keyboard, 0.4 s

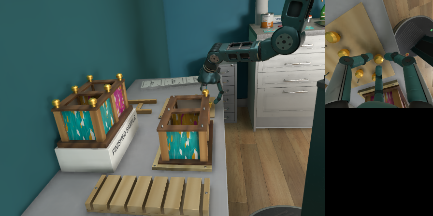R 162 486 1125, 0 100 0, 41 0 -91, 33, tips 0 -26 152, 21 12 153, -21 12 153. Base. Camera 525, -4 40 91, 99 11 0

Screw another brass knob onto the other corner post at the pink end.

> f7 x25 thumb 0 7 1 index -6 -4 0 middle 6 -4 0
